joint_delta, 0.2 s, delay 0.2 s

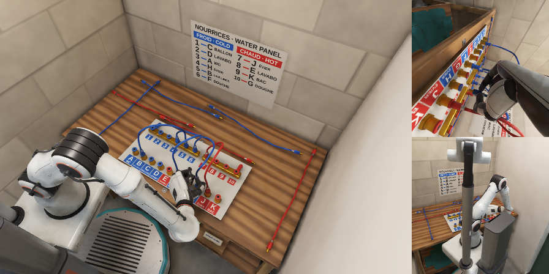R joints 94 38 113 -87 -96 -18, 286 -458 115, 81 -38 -44, 41 91 -2, 0, tips 24 51 155, 25 82 159, 9 64 89, -14 61 80, -31 59 73. Torso joints 588. Base. Camera -221 -623 1124, 58 14 -80, 24 -97 0

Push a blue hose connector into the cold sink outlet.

R502510494503495500499t503523487i505477485m500499500r500500500l501500501 B500500500
